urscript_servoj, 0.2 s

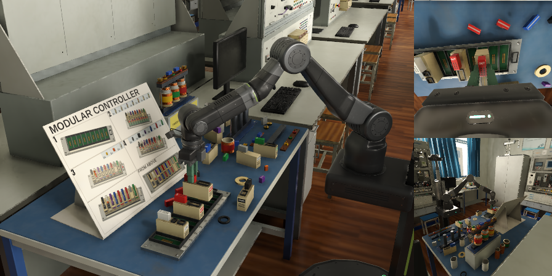R joints -45 58 56 0 66 44, 565 416 122, 0 0 -100, 2 -100 0, 15. Torso joints 488. Base. Camera -96 1613 886, 41 -81 -41, -89 -45 -1
servoj([-0.7895, 1.0142, 0.9739, -0.0021, 1.1479, 0.7676])
rq_move(220)
set_torso([0.488])
set_base([0.000, 0.000, 0.0000])

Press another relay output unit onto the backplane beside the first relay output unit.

servoj([-0.7883, 1.0144, 0.9723, -0.0016, 1.1501, 0.7677])
rq_move(255)
set_base([0.000, 0.000, 0.0001])
